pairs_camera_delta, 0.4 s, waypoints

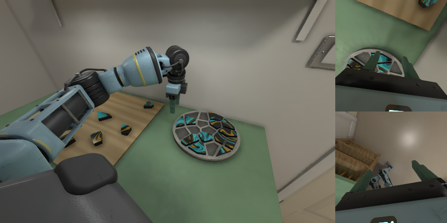R 459 375 -29, -1 79 62, 34 58 -74, 110. L 32 -24 578, 0 79 61, 32 -58 75, 60. Base. Head 40 38. Camera 420, 0 -79 -61

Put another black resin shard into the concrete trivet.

R: position x=+0 y=+0 z=+0 rotation rx=-0.1 ry=+0.0 rz=+0.0 | L: position x=-124 y=-49 z=+87 rotation rx=+0.3 ry=-15.3 rz=-11.8 | base forward=+0 left=+0 turn_left=+0.0
